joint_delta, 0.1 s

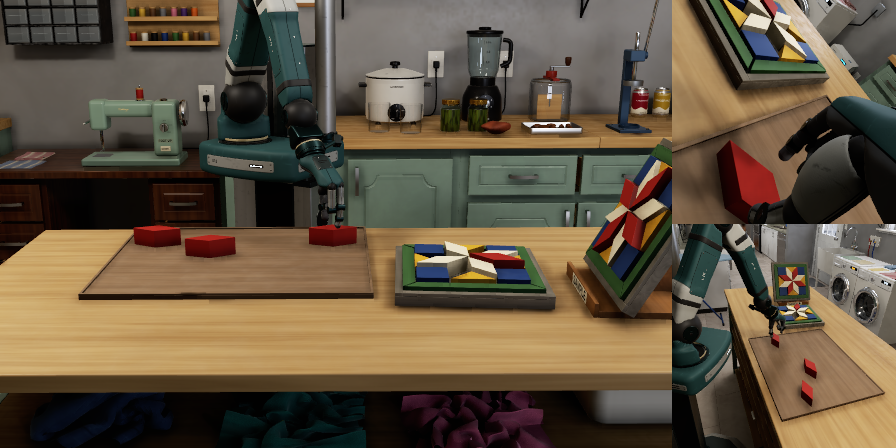R joints -59 21 134 -12 4, 279 398 68, -3 2 -100, 56 83 0, 32, tips 15 14 124, 15 79 125, 7 43 74. Torso joints 653. Base. Camera 1630 1239 506, -82 -50 -27, -52 85 -1

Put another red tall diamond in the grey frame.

R492522507470503501t500499500i500500500m500500500 B500500500
